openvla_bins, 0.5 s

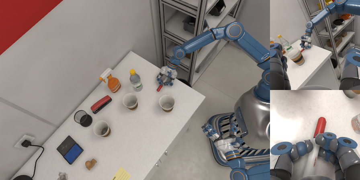R 184 -45 1273, -34 81 47, -92 -40 2, 5, tips 0 -15 106, 15 9 107, -15 16 110. L 393 169 908, -17 -84 51, 98 -8 21, 115, tips 0 72 116, 15 -71 117, -15 -71 117. Camera 2076, -17 -42 -89

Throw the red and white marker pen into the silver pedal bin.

132 96 102 125 140 149 8 128 126 130 128 129 129 129 129 129 128 128 128 128 128 128 255 128 128 128 128 128 128 128 128 128
